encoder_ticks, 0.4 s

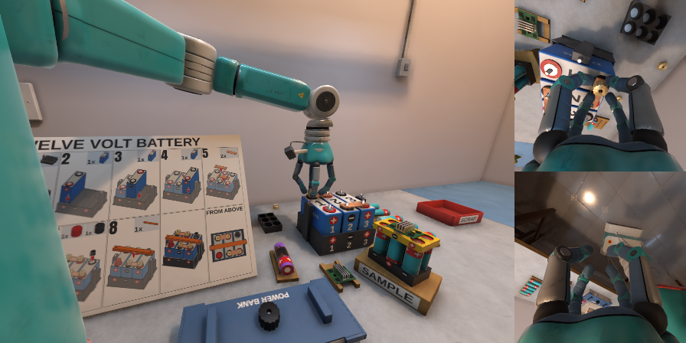R joints 98 97 -80 122 112 -91 -100, 350 -375 283, 0 0 -100, -82 58 0, 31, tips 0 -23 124, 22 0 123, 0 22 123, -22 0 123. L joints 87 54 -89 80 -81 76 166, 543 272 122, 1 0 -100, -56 83 0, 27, tips 0 19 123, 21 0 123, 0 -21 123, -20 0 123. Torso joints 439. Base. Head 46 14. Camera 142 67 282, 67 70 -25, 72 -70 0
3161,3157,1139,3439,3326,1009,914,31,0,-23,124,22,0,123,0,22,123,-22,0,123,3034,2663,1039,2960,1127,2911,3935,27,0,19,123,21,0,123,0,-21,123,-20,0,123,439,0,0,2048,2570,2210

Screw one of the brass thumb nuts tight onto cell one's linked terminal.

3161,3157,1139,3439,3326,1009,914,31,0,-23,124,22,0,123,0,22,123,-22,0,123,3025,2662,1053,2957,1120,2919,3687,16,0,15,123,14,0,123,0,-14,123,-13,0,123,439,0,0,2048,2569,2210
